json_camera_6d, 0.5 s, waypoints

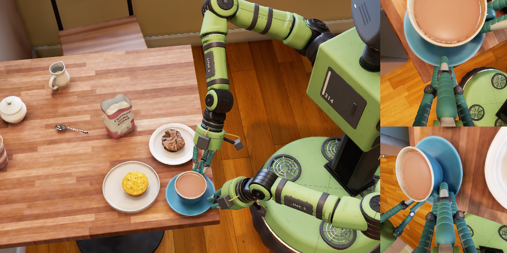R 25 137 1543, -25 91 33, -63 -41 66, 14. L 71 217 1510, -51 30 80, -5 -94 32, 13. Camera 2070, -1 -58 -81
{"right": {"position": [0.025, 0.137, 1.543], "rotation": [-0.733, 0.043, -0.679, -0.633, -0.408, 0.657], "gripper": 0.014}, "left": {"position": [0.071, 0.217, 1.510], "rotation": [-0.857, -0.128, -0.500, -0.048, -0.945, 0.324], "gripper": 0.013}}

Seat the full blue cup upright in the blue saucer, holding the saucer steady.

{"right": {"position": [0.025, 0.136, 1.542], "rotation": [-0.731, 0.036, -0.682, -0.634, -0.404, 0.659], "gripper": 0.000}, "left": {"position": [0.071, 0.217, 1.511], "rotation": [-0.860, -0.127, -0.495, -0.049, -0.944, 0.327], "gripper": 0.000}}
